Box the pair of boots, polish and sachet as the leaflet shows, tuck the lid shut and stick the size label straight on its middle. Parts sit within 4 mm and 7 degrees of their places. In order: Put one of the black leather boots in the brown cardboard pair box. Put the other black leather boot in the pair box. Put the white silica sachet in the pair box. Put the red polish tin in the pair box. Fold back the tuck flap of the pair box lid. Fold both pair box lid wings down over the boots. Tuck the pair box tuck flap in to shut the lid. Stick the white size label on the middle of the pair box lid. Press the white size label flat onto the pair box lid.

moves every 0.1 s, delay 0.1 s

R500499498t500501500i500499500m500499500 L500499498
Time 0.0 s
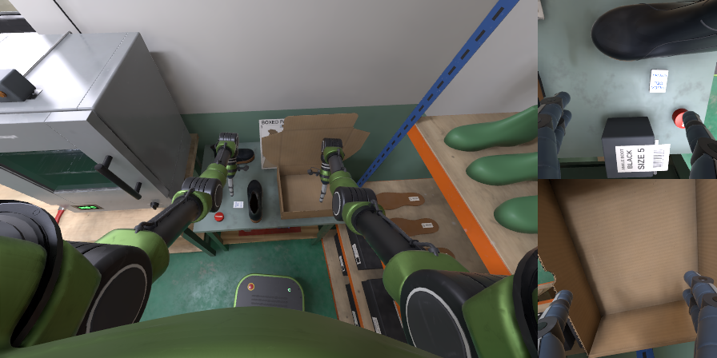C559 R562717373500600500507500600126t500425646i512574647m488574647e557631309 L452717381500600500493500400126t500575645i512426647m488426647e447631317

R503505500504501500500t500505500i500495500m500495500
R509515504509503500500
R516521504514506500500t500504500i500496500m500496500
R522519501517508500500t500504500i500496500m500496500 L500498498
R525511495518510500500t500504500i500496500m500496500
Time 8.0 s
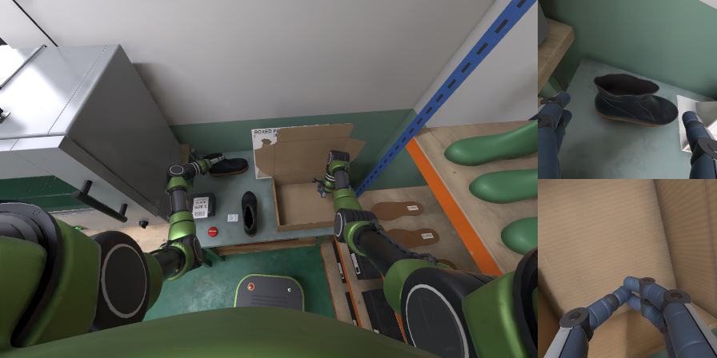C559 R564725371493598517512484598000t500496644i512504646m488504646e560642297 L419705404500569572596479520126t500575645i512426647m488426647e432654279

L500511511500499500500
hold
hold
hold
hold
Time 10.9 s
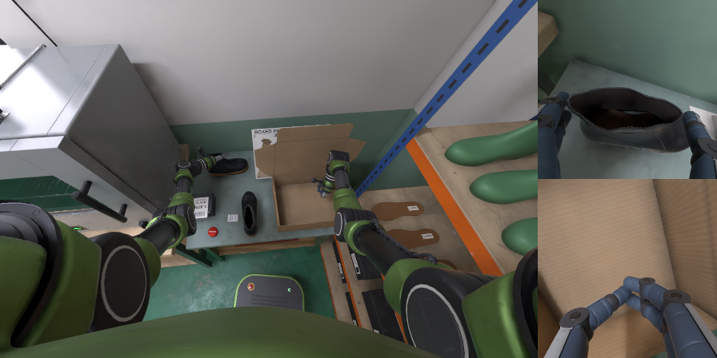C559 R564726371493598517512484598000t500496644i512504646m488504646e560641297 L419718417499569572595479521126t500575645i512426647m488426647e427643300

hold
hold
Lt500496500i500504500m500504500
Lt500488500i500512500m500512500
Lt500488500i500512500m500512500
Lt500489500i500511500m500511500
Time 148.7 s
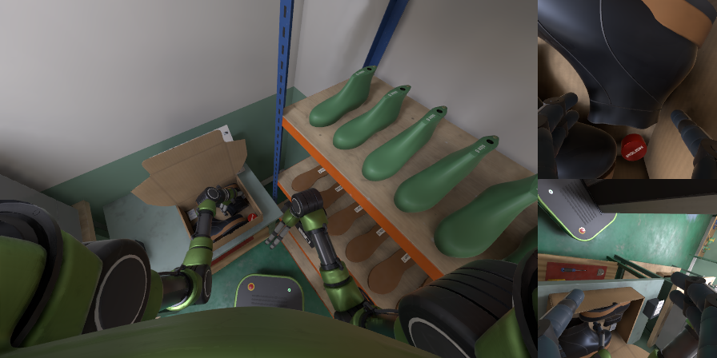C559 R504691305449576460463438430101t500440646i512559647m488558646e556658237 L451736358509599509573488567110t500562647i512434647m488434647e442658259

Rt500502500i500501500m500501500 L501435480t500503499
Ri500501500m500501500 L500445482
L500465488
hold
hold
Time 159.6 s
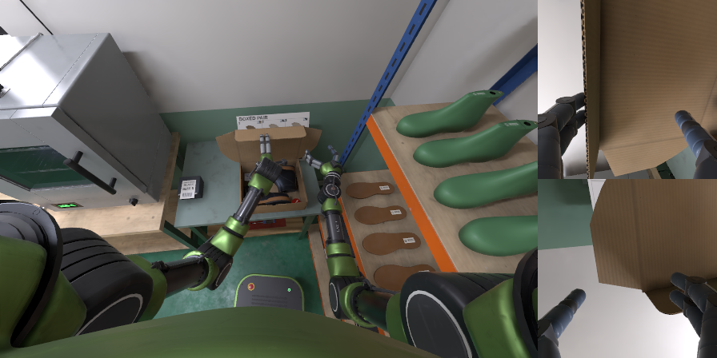C559 R554675397468509594405500468100t500441646i512558646m488558646e553658253 L492668397492521598501598480103t500566646i512446649m488446649e454655273

Li500492498m500491498
Li500493498m500493498
hold
hold
hold
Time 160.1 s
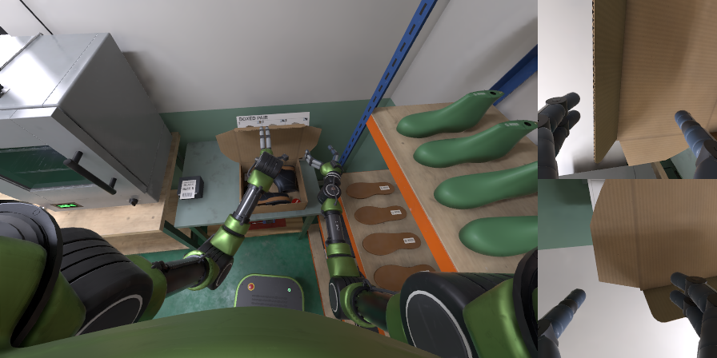C559 R554675397468509594405500468100t500441646i512558646m488558647e553658253 L492659395492521597501598479113t500566646i512436647m488436647e454655273

hold
R484499504 L491504495502502507500t500497500i500504500m500504500
R473499510500499500500 L483510491505504514500t500489500i500512500m500512500
R485499516 L475514489506506520500t500489500
R507499519500500500500 L472515490507507522500t500489500i500511500m500511500
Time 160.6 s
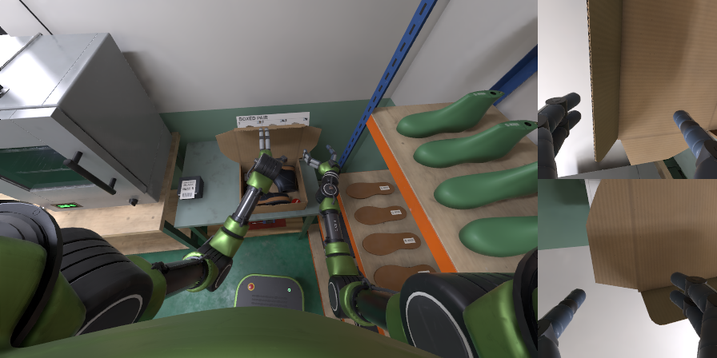C559 R550675398468509594405500468100t500441646i512558646m488558647e552658254 L490660394492519598495598481106t500562646i512440647m488439647e453656271

R518499515 L471514493507507523500t500489500i500511500m500512500
L472514495507507523500t500489500i500512500m500512500
L473513496506507523500t500489500i500512500m500512500
L472511497506507523500t500489500i500512500m500512500
L471510498506507523500t500489500i500505500m500505500
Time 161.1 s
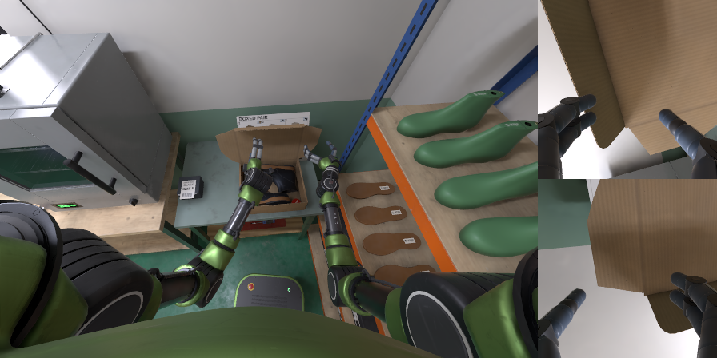C559 R553675404468509594405499468100t500441646i512558646m488558647e553657260 L479666392498508600463593492071t500545646i512457647m488457647e447658261

L471509499506507523500t500493499i500506499m500506499
L471509500505507523500t500498500i500503500m500503500
L471508501505507523500t500493498i500505499m500505499
L472508501505507523500t500484496i500512498m500512498
L472507500505507523500t500496500i500503500m500503500
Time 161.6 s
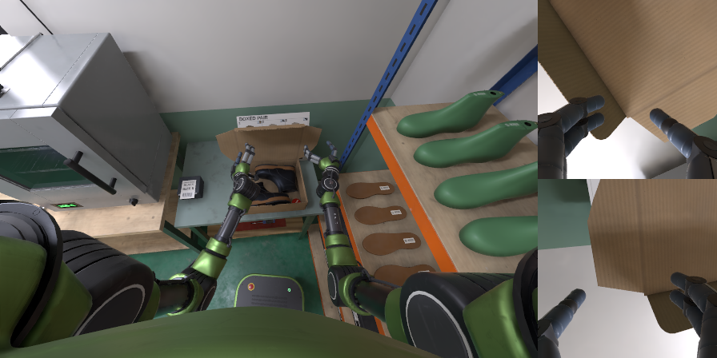C559 R553675404468509594405500468100t500441646i512558646m488558647e553657260 L468670392507501600435576504051t500535645i512466646m488466646e444658255

L472506500504507523500t500505501i500498501m500498501
L472505500504507523500t500509502
R500499499 L472505500504507524500
L472504500504507524500
L472504500503507524500
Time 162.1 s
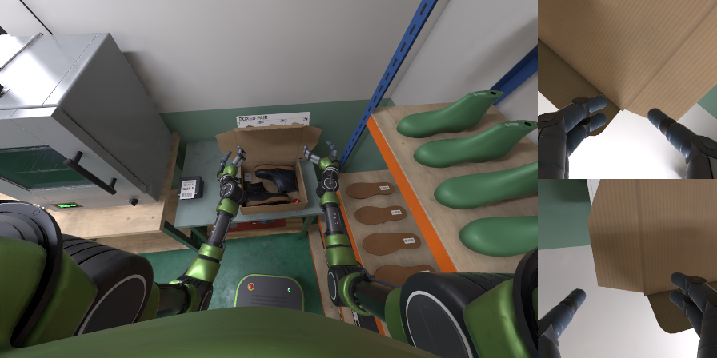C559 R553675404468509594405500468100t500441646i512558646m488558646e553657260 L457673393518499598415551516049t500533645i512468647m488468647e442658251

L472504500503507523500
L471503500502507523500
L471502500502507523500
L471501500502507523500
L473501500501507522500
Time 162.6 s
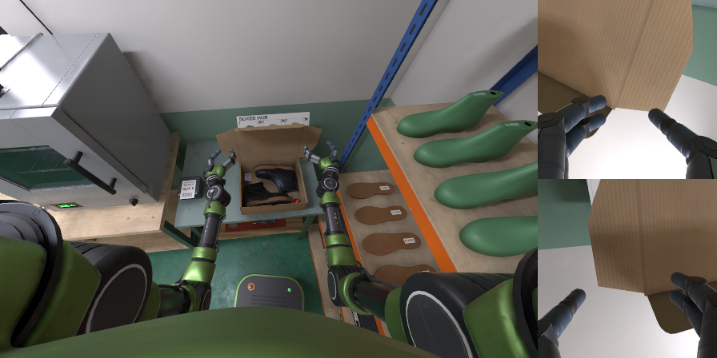C559 R553675404468509594405500468100t500441646i512558646m488558646e553657260 L446674394528503596406520526049t500534645i512467647m488467647e442658249

L481501500501505516500
hold
hold
L499499499500500501500
hold
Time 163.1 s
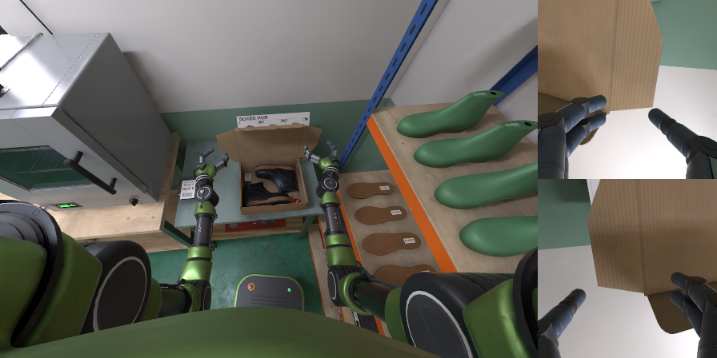C559 R553675404468509594405500468100t500441646i512558646m488558647e553657260 L439675394533509594406500533049t500534645i512467647m488467647e443658250

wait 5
L501499499
hold
hold
L501499498
hold
hold
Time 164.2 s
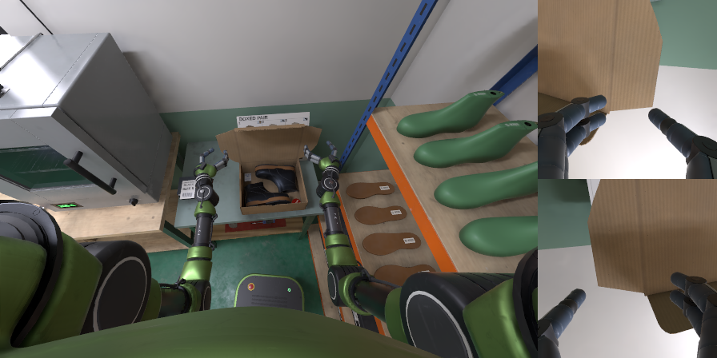C559 R553675404468509594405500468100t500441646i512558646m488558646e553657260 L439675394533509594405500533049t500534645i512467647m488467647e443658250

R499499512 L499499513
R498499526 L497499527
R496499539 L495499540
R496500543 L495500544
R495500542 L496500543
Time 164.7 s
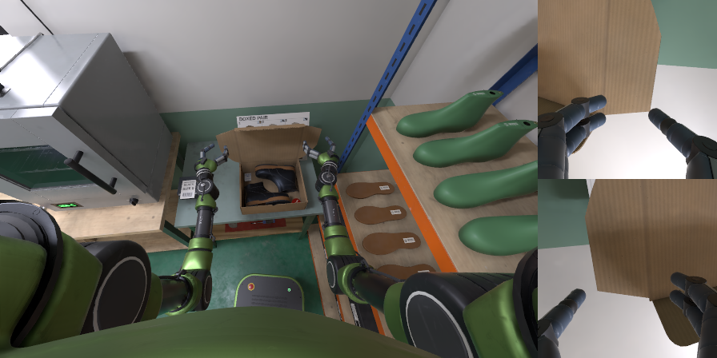C558 R552675413468509594405500468100t500441646i512558646m488558647e553655267 L438675403533509594406500533049t500534645i512467647m488467647e442658257

R494499537 L499499537
R490498522 L507498523
R487498505 L514498507
R488498487 L516498490
R491498475500501500500 L514499478
